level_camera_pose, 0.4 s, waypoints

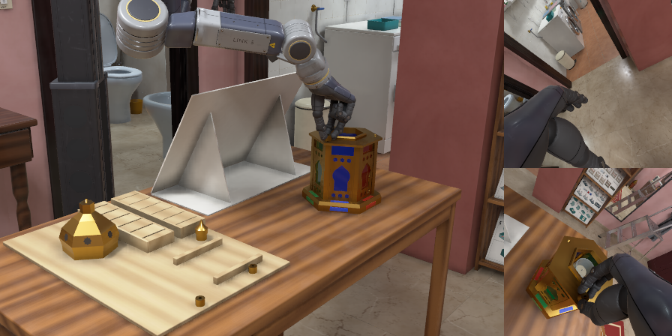R 168 375 1316, 0 100 -1, 77 1 64, 6, tips 14 35 124, 24 56 125, 6 57 125, -10 43 55, -22 42 51. L -97 198 2168, 0 100 0, -48 0 -88, 96, tips 15 12 123, 21 -106 124, 4 -106 125, -13 -107 122, -28 -104 102. Base. Camera 553, 0 33 94, 100 -1 0
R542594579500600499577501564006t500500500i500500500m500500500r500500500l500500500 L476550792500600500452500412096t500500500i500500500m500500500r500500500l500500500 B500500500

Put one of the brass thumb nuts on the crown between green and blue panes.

R542594579500600499600500497000t502512496i498496499m500494498l501499501
